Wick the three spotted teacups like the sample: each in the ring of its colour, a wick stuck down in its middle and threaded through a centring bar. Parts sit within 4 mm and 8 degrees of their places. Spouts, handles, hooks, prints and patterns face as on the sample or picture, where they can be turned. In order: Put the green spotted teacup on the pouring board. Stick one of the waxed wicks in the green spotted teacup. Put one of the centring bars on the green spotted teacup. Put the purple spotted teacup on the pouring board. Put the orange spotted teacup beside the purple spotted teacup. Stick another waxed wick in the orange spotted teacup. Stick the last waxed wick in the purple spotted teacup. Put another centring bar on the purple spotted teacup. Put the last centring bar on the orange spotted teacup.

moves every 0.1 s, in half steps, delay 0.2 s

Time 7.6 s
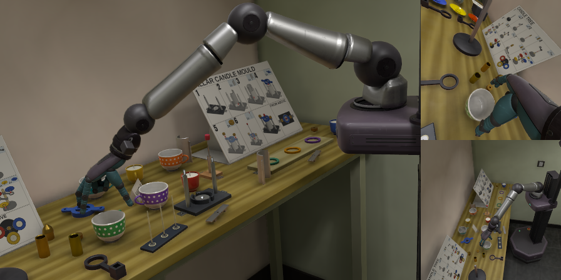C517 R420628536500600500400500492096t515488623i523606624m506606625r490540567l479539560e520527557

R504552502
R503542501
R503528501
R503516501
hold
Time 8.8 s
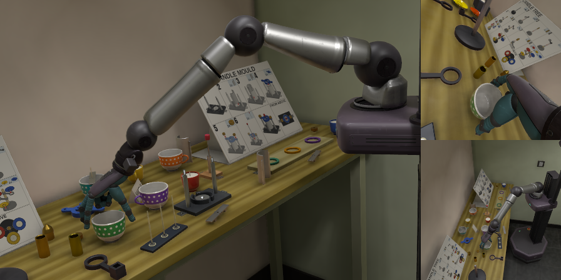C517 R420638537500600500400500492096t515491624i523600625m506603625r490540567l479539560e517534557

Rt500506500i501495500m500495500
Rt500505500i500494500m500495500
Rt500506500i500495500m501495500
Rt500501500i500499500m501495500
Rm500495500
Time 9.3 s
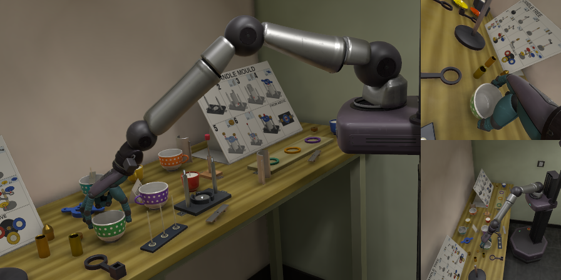C517 R420638537500600500400500492080t515499624i524592625m506596625r490540567l479539560e517534557

Rm500495500
Rm500495500
Rt500503500i500498500m500499500
Rt500511501i499495501m500497500r500501498l500501499
Rt500519501i499491501m500493500r500500497l501500497
Rt501523500i499488500m500490499r500500497l501500497
Rr500500497l501500497
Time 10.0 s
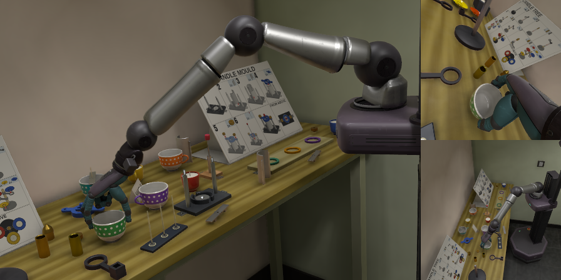C517 R420639537500600500400500492076t515500624i524591625m506590625r490540566l479539560e517534557

Ri499488500m500489499r500500497l501500497
Rr500500497
Rr500500497l500500498
hold
Rr500500497l500500498
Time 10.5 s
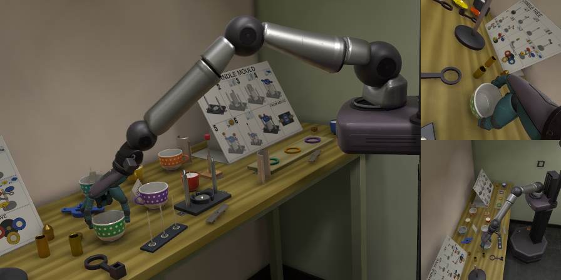C517 R420639537500600500400500492073t515502624i524591625m506589626r491540560l480539554e517534557

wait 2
R501484502r499501499l500501499
R502468503
R505440504
R509416506r500502499l500501499
R519390514500508500500
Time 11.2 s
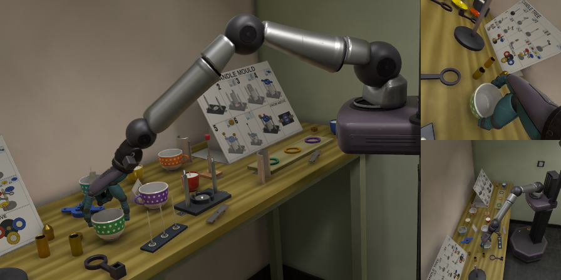C517 R419636537500600500400500492073t515502624i524591625m506589626r490540557l479540552e517533557

R530372526500514500500
R547368541500524500500
R563374557500530500500
R578392573500534500500
R592410585500534500500
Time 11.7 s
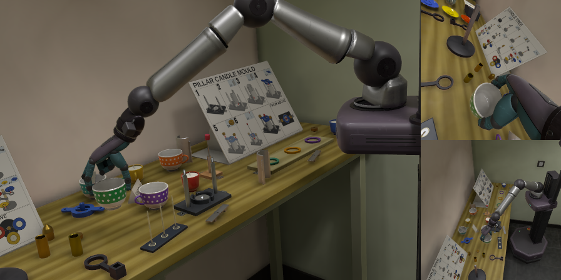C517 R424615541500600500400500499072t515502624i524591625m506589626r490542556l478541551e524518557

R601430596500534500500
R609446600500534500500
R612462605499536498500
R615474606499536498500
R616484607501536497500
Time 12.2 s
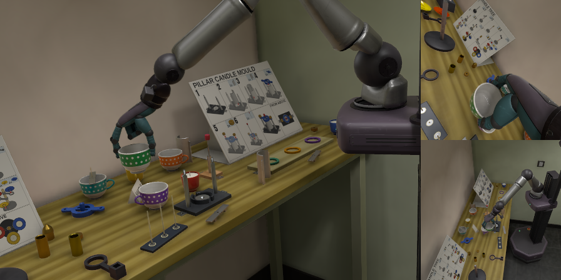C517 R442600557499600500402499522072t515502624i524591625m506589626r490542556l478541551e540498555

R616492607502536499500
R616496607502534499500
R616498607500534500500
R616498607500534500500
R616498607500536500500
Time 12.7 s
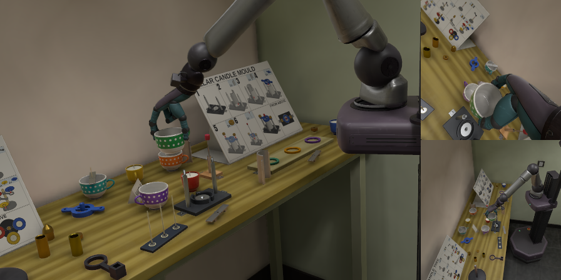C517 R464597577500600500410500544072t515502624i524591625m506589626r490542556l478541551e554488553

R618498606500536500500
R616498607500536500500
R616498607499536498500
R616498607501536497500
R616498607501536497500
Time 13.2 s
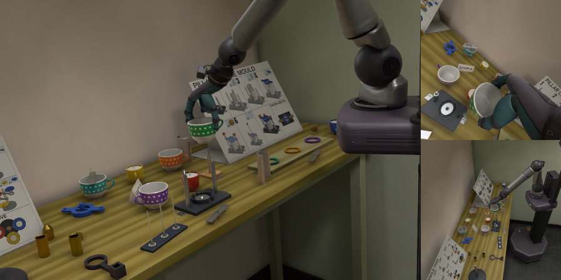C517 R486597598499600500423500564072t515502624i524591625m506589626r490542556l478541551e563483552

R618498606502534499500
R616498607500534500500
R618500606500534500500
R618504606500536500500
R615512606500536500500
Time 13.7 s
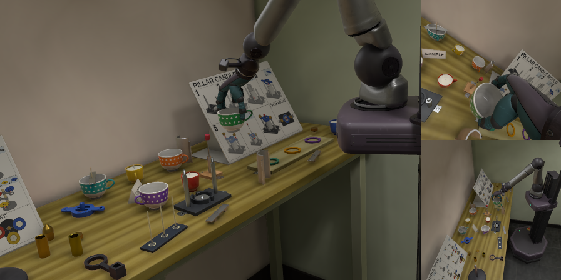C517 R508597618500600500440500580072t515502624i524591625m506589626r490542556l478541551e568480556

R608530598502534499500
R597546589502532499500
R576560569502528499500
R554564548500522500500
R534556528500514500500
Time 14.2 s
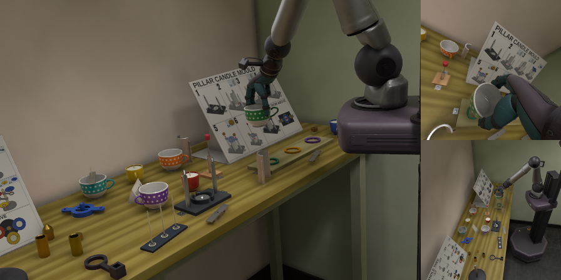C517 R529602637500600500460500592072t515502624i524591625m506589626r490542556l478541551e567480563

R520546515e445532518
R512532507
R507522503
R503512501
R503508501
